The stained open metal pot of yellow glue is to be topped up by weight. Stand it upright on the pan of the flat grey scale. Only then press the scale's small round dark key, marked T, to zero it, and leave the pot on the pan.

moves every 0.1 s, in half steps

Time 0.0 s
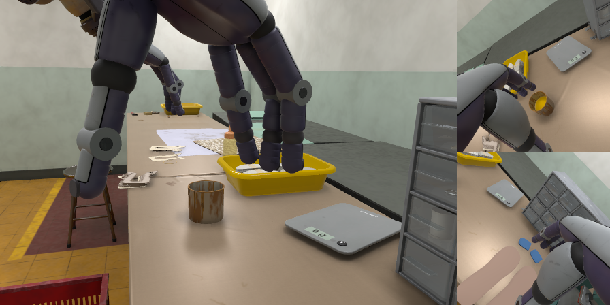C513 R494515305500600500580501560106t516488636i528615637m505616638r482616634 L463516407500600500420501440105t517512636i528385637m506384638r482384634

hold
L510504510498498496500
L524512525494494488500
L537522542490492480500
L544528555487490473500
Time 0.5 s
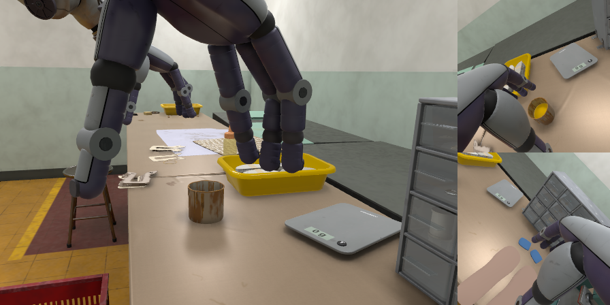C513 R494515305500600500580500560106t516488636i528615637m506616638r482616634 L468518412509600496422504438105t517512636i528385637m506384638r482384634

L544534565484488471500
L541536567481488469500
L535538568481488469500
L525540568479490467500
L517542569478490469500
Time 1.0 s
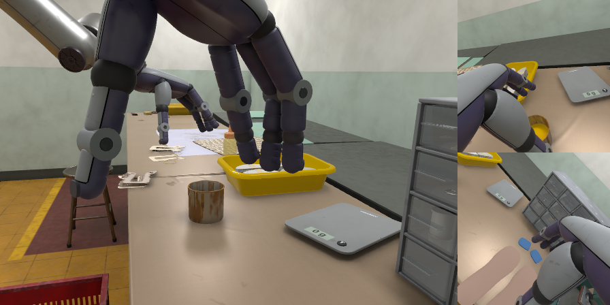C513 R494515305500600500580500560106t516488636i528615637m505616638r482616634 L480530431539590480432514428105t517512636i528385637m506384638r482384634

L507544565477492471500
L501544560475492470500
L492546556475492470500
L485548551475494470500
L480548545477494471500
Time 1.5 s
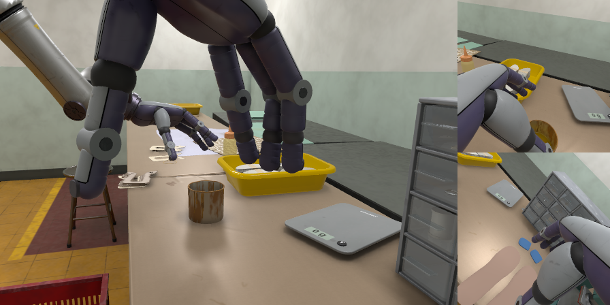C513 R494515305500600500580500560106t516488636i528615637m505616638r482616634 L480542445563569464440513421105t517512636i528385637m505384638r482384634

L472550542476494472500
L467548538474494471500
L464548533476494472500
L463548527477496474500
L462544525479496475500
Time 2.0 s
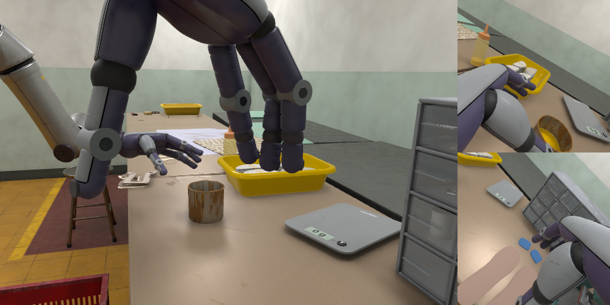C513 R494515305500600500580500560106t516488636i528615637m505616638r482616634 L472552453578544455446510416105t517512636i528385637m506384638r482384634

L463540517481496479500
L469530512486496482500
L477524508489496487500
L486516505493498492500
hold
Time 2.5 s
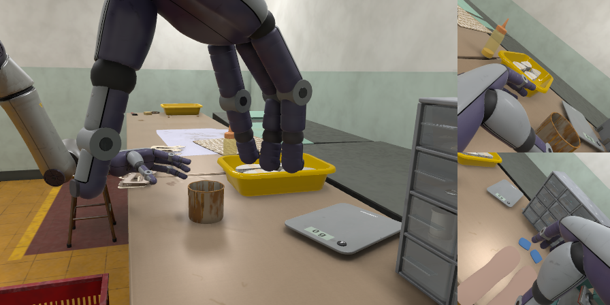C513 R494515305500600500580501560106t516488636i528615637m506616638r482616634 L465560456585526453450507414105t517512636i528385637m506384638r482384634

hold
hold
L500500500
L502502497
L515510489
L533520479
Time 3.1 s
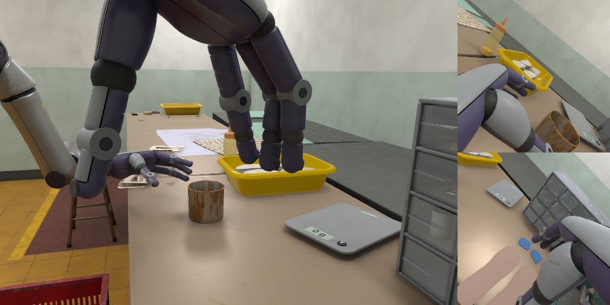C513 R494515305500600500580501560106t516488636i528615637m505616638r482616634 L466560455585526453450507414105t517512636i528385637m506384638r482384634

L546526471
L552528469
L552524469
L548522471
L542516476
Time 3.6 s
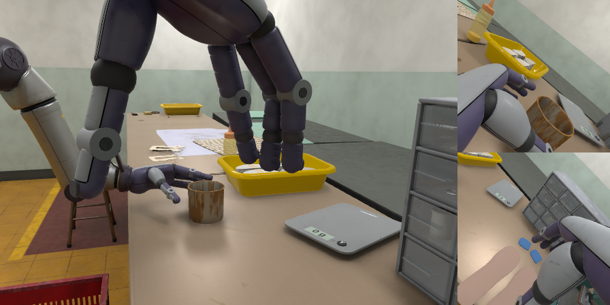C513 R494515305500600500580501560106t516488636i528615637m506616638r482616634 L481568447584526453450507414105t517512636i528385637m505384638r482384634

L537512480
L529508484
L521504488
L510502493
hold
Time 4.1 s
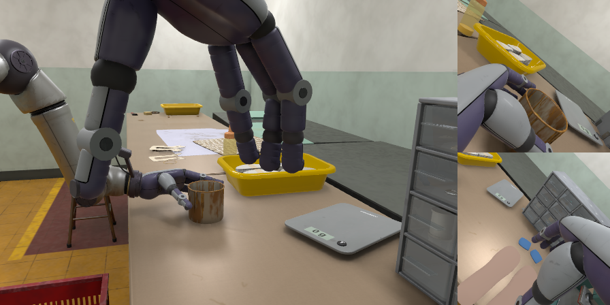C513 R494515305500600500580501560106t516488636i528615637m505616638r482616634 L487569443585526453450507414105t517512636i528385637m505384638r482384634

hold
Lm500501500r500501500
Lt500495501i500505501m500505500r500505500
hold
Lt500495501i499506500m500505500r500505500
Lt500494500i500504500m500505500r500505500
Li500504500m500505500r500505500
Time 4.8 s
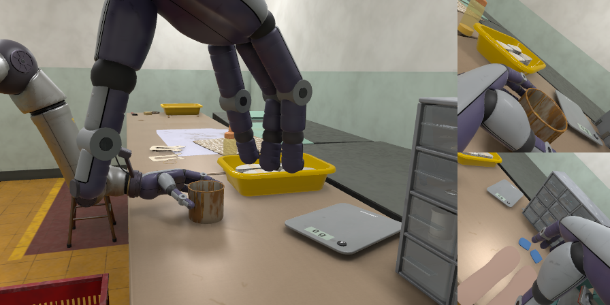C513 R494515305500600500580501560106t516488636i528615637m505616638r482616634 L487569443585526453450507414095t517504637i528393638m505392638r483392634

Lt500496500i500505500m500505500r500505500
Lt500495500m500505500r500505500
Lt500495500i500504500m500505500r500505500
Lt500495500i500505500m500505500r500505500
Lt500495500m500505500r500505500
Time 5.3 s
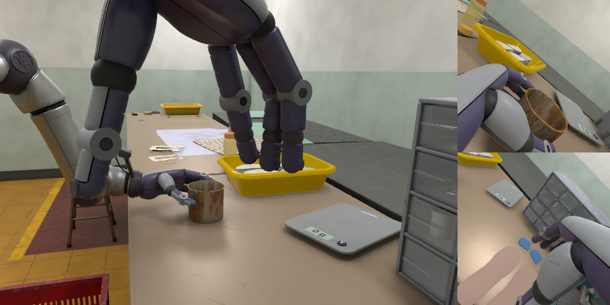C513 R494515305500600500580501560106t516488636i528615637m506616638r482616634 L487569443585526453450507414082t517497637i527398638m505399638r484399634

Lt500495500i500499500m500505500r500505500
Lt499500500m500501500r500505500
Lt500493501i500505501m500502500
Lt500485500i499511500m500504499
Lt501479499i499513500m500507499
hold
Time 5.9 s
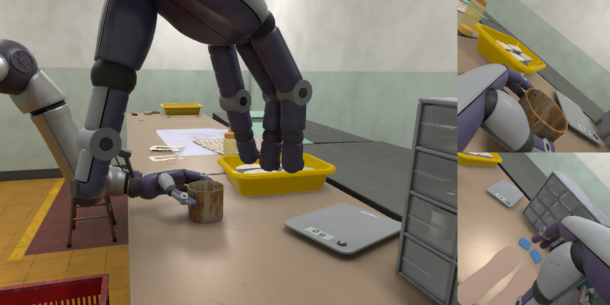C513 R494515305500600500580501560106t516488636i528615637m505616638r482616634 L487569443584526453450507414077t517495637i527401638m505401638r484405634

Lt501479499i499512500m500507500r500502500
Lr500504500
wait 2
L502482501
L503460500
L510438497
L520430497500498500500
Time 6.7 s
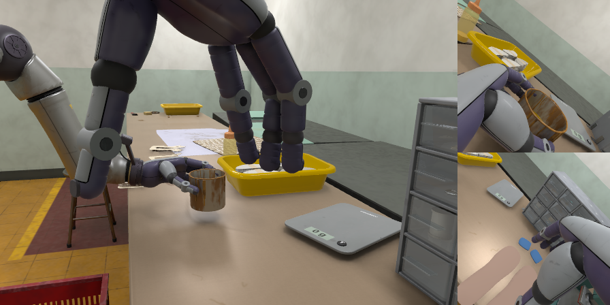C513 R494515305500600500580501560106t516488636i528615637m506616638r482616634 L488560443585526454450507413077t517495637i527401638m506401638r484405634

L542426493500494500500
L564432487500492500500
L581448480500492500500
L591464480500490500500
L600478479500488500500
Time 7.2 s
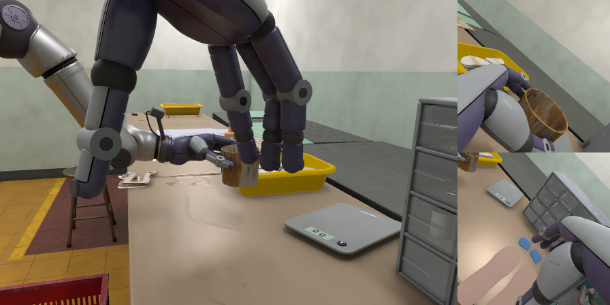C513 R494515305500600500580501560106t516488636i528615637m505616638r482616634 L509545439588526460457507410077t517495637i527401638m506401638r484405634

L600486479500488500500
L600494479502488501500
L600498479502486501500
L603502478500486500500
L600508479500486500500
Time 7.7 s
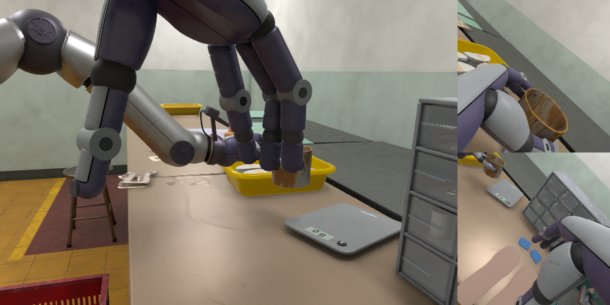C513 R494515305500600500580501560106t516488636i528615637m505616638r482616634 L536544434592526470468506406077t517495637i527401638m505401638r484405634

L597514479503488500500
L593518481503488500500
L581524484500488500500
L565530486500490500500
L546536491
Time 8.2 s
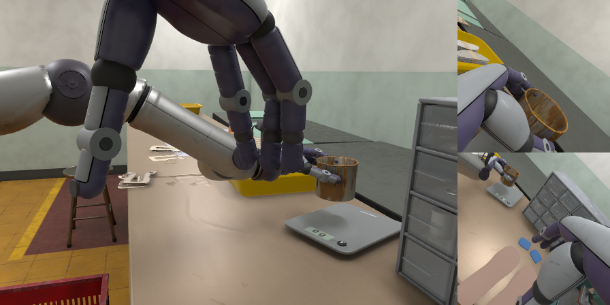C513 R494515305500600500580501560106t516488636i528615637m505616638r482616634 L558550429594526478476507403077t517495637i527401638m505401638r484405634

L535540493500496500500
L521542498500496500500
L512544497
L506542499
L503534500500498500500
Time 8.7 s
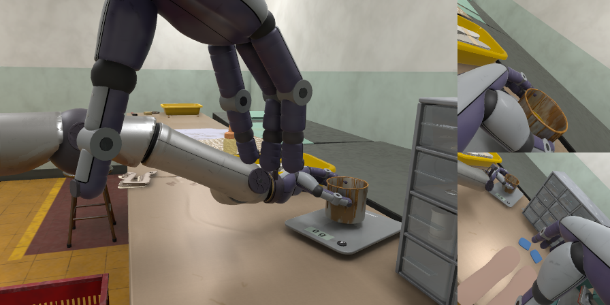C513 R494515305500600500580501560106t516488636i528615637m506616638r482616634 L563561428594526480477507403077t517495637i527401638m505401638r484405634

L500518503
L499506502
hold
hold
hold
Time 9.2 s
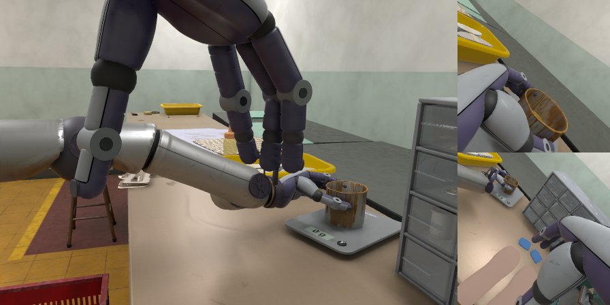C513 R494515305500600500580501560106t516488636i528615637m505616638r482616634 L562563428595526480478507403077t517495637i527401638m506401638r484405634

L500502500
L500506500
L500510500
L500508500
L500510500
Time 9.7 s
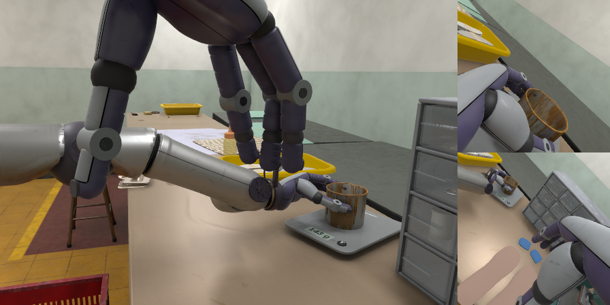C513 R494515305500600500580501560106t516488636i528615637m505616638r482616634 L563564428595526481478507403077t517495637i527401638m505402638r484405634

L500500500
hold
hold
hold
hold
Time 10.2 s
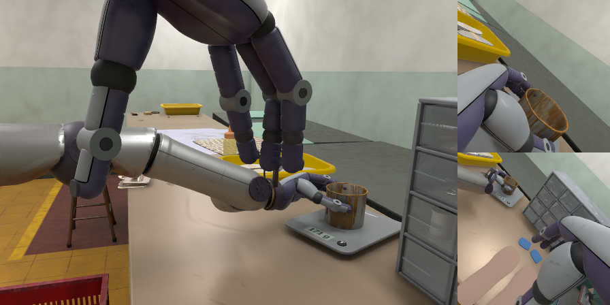C513 R494515305500600500580501560106t516488636i528615637m506616638r482616634 L563564429595526480478507403077t517495637i527401638m505402638r484406634

hold
Lt501480499i500511500
Lt500491500i500505500m500503500r500501500
Lt500501500i500499500m500499500r500499500
hold
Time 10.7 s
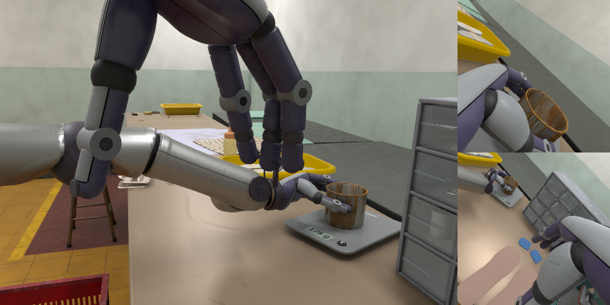C513 R494515305500600500580501560106t516488636i528615637m505616638r482616634 L563564429595526480478507403079t517496637i527400638m506401638r484405634

Lt500501500i500498500m500498500r500498500
Lt500501500i500498500m500498500r500497500
Lt500503500i500497500m500497500r500496500
Lt500509500i501492500m500491500r499487500
Lt500513499i501492501m500487500r498483500
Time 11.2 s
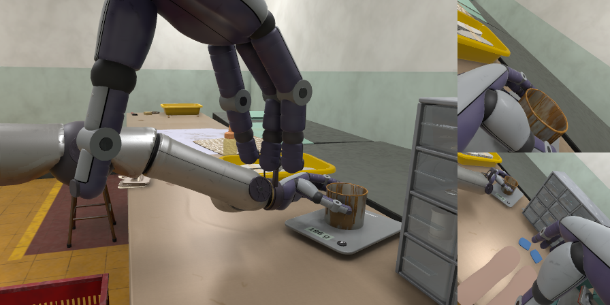C513 R494515305500600500580501560106t516488636i528615637m506616638r482616634 L563564428595526480478507403094t517504637i528393638m506394638r483395634

Lt500511499m500488500
Li501494499r499492500
Lr500497500
hold
L497498500502500501500
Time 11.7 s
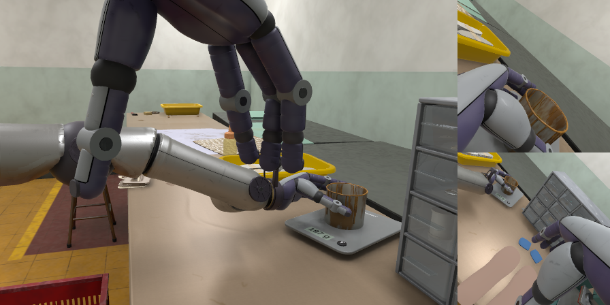C513 R494515305500600500580501560106t516488636i528615637m506616638r482616634 L563564428595526480478507403105t517512636i528385637m505384638r482384634

L490496503503500502500
L480490503505500504500
L468484504509500509500
L456480500514500515500
L446476496520502520500
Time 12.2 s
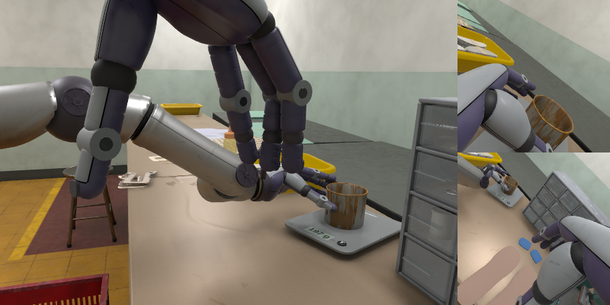C513 R494515305500600500580501560106t516488636i528615637m506616638r482616634 L554561429592536484478514403105t517512636i528385637m505384638r482384634

L448476487524502522500
L457480481524502525500
L466486475524504525500
L473488473522504524500
L480492470522502524500
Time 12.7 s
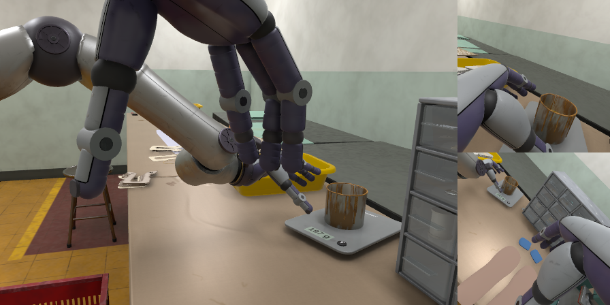C513 R494515305500600500580501560106t516488636i528615637m505616638r482616634 L543557424582557493472529409105t517512636i528385637m505384638r482384634

L484494468522502524500
L487498463521502523500
L492500460521502523500
L496504458521502523500
L501506454522502521500
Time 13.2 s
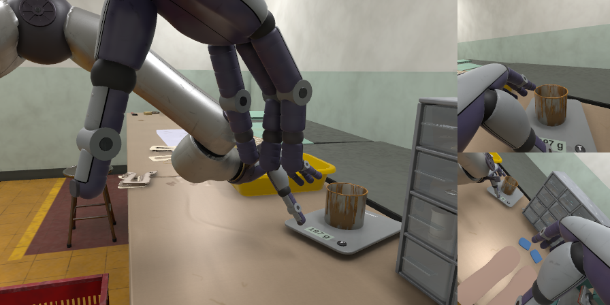C513 R494515305500600500580501560106t516488636i528615637m506616638r482616634 L540558415570572504464540415105t517512636i528385637m506384638r482384634

L505510452520502520500
L508514451517502517500
L512514457514500515500
L514514461511500513500
L512510474507502508500
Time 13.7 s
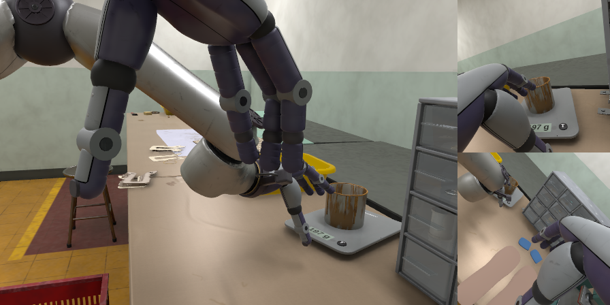C513 R494515305500600500580501560106t516488636i528615637m506616638r482616634 L542562402558580516457546423105t517512636i528385637m505384638r482384634

hold
L500500500
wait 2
Lt507496501i500496499m500499500
Lt538473501i502483492m500488498r500496499
Lt562440487i503474485m500473494r499487495
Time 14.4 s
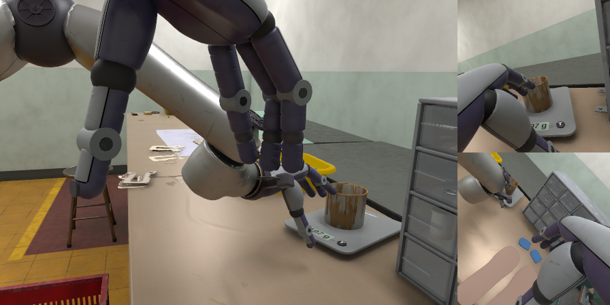C513 R494515305500600500580501560106t516488636i528615637m506616638r482616634 L543562402557580516456547423105t530505638i529379635m506381638r482383634

Lt555413464i504464473m500463487r497467483
Lt513405449m500465481r497467480
Lt484432459m500474480r498477483
Lm500489490r499489490
Lt487490495i500502502m500499499r499493493
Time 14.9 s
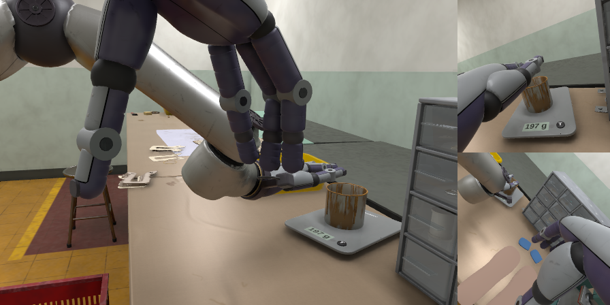C513 R494515305500600500580501560106t516488636i528615637m506616638r482616634 L543562402557580516456547423038t572394586i533344609m505335616r478346613

Lt495506506i497527522m500521516r501505505
Lt492523513i493563533m500579524r505550526
Lt481538512i491587524m500611498r510604510
Lt469547501i493572507m500599466r509610474
Lt471539493
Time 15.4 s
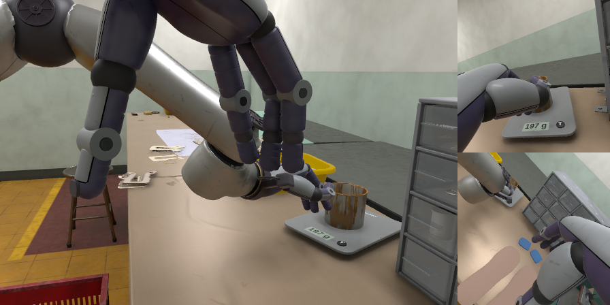C513 R494515305500600500580501560106t516488636i528615637m506616638r482616634 L543562402557580516456547423000t550417597i525418642m506431633r486422633

Li499516497
Lm500505492r500506490
Lt495504498i500505499r500504491
L510504500t497503498i500502499m500501498
L526512502t498502499i500503499r500501495
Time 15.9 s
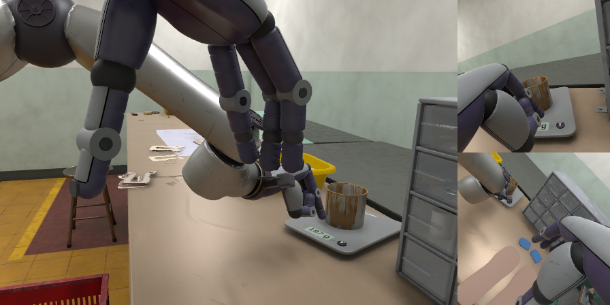C513 R494515305500600500580501560106t516488636i528615637m506616638r482616634 L543562402557580516456547423000t525450589i523446638m505464599r489469591

L535520503t499501499
L539526504
L535528503
L526530502
L519526501
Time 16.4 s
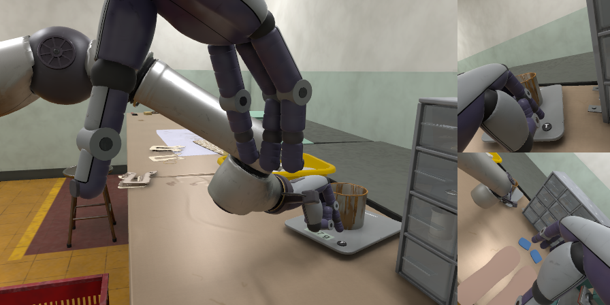C513 R494515305500600500580500560106t516488636i528615637m506616638r482616634 L553569403557580516456546423000t524451588i522448637m505464599r489469588

L512526501
L504516501
hold
hold
L500502500
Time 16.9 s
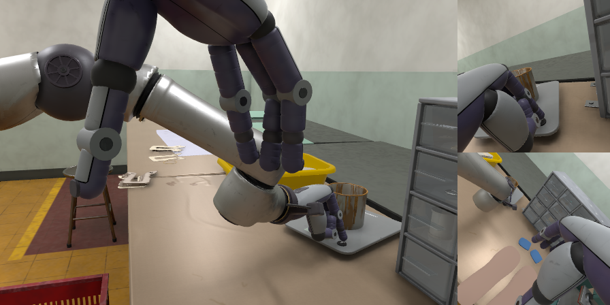C513 R494515305500600500580501560106t516488636i528615637m505616638r482616634 L554573403557580516456547423000t524451588i522448637m506464599r489469588

L500506500
L500510500
L500512500
L500512500
L500512500
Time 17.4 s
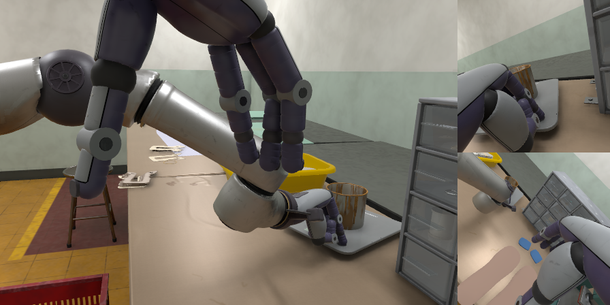C513 R494515305500600500580501560106t516488636i528615637m506616638r482616634 L554575403558580516456547423000t524451588i522448637m505464599r489469588

L500500500
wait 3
Li500501500
hold
hold
L496482499
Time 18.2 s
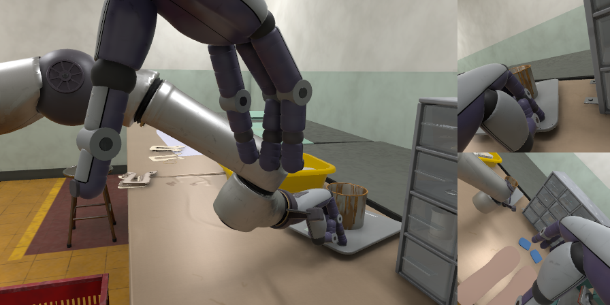C513 R494515305500600500580501560106t516488636i528615637m506616638r482616634 L554575403558580516456547423000t524451588i522448637m505464599r489469588

L490454497
L478432496
L462422495
L446424493
L437428491
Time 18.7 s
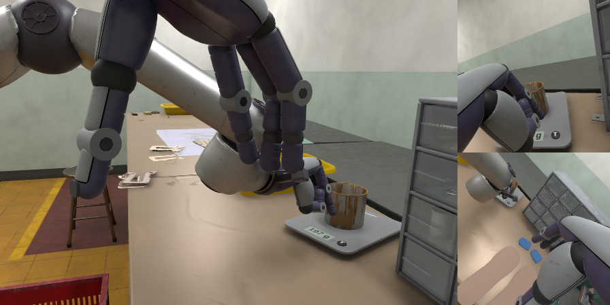C513 R494515305499600500580501560106t516488636i528615637m505616638r482616634 L546558401558580516457547423000t524451588i522448637m506464599r489469588

L435440490
L438448490
L445460490
L453468493
L471480496
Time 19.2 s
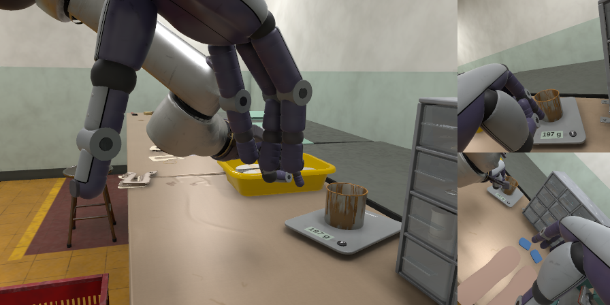C513 R494515305499600500580501560106t516488636i528615637m506616638r482616634 L531545399558580516456547423000t524451588i522448637m505464599r489469588

L488492499
hold
hold
L500500500
Lt499500505i500494502m500499502
Lt498504524i502477505m500493509r500497509
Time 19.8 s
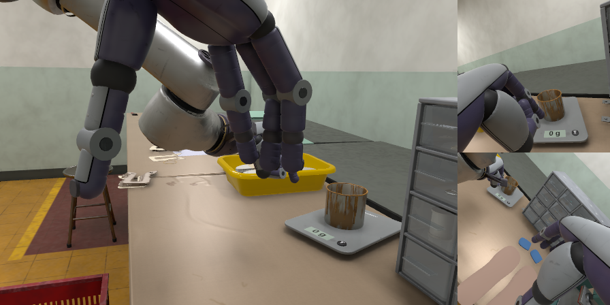C513 R494515305500600500580501560106t516488636i528615637m506616638r482616634 L529544399557580516456547423000t524451591i523445638m505463600r489469589

Lt495525544i504455504m500470530r499478532
Lt494551542i505448499m500438537r496446544
Lt495553523i503464496m500437526r494427534
Li502480495m500458509r495439513
Lt499517497m500476500r497466500
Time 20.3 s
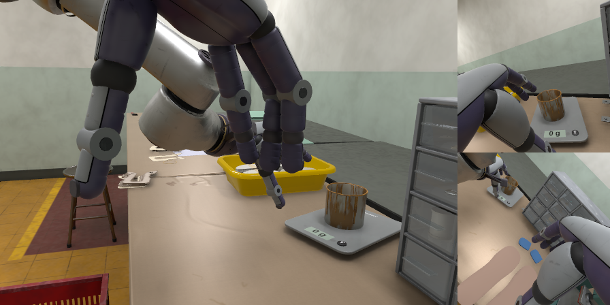C513 R494515305500600500580501560106t516488636i528615637m506616638r482616634 L529544399557580516456547423100t516507637i528388638m505394638r483392635

Lt500507498r499486498
hold
hold
hold
hold
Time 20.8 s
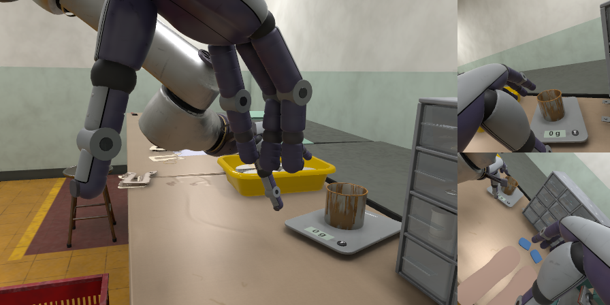C513 R494515305500600500580501560106t516488636i528615637m505616638r482616634 L529544399557580516456547423105t517512636i528385637m505384638r482384634

hold
hold
hold
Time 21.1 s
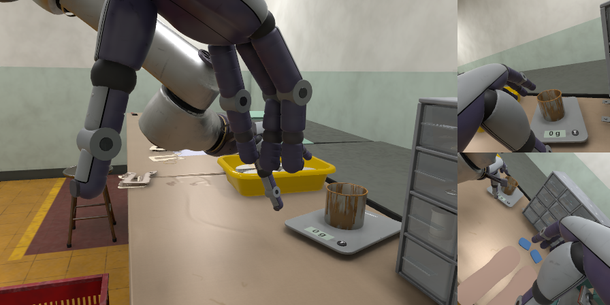C513 R494515305500600500580501560106t516488636i528615637m506616638r482616634 L529544399557580516456547423105t517512635i528385637m505384638r482384634

hold
hold
hold
hold
hold
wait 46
done
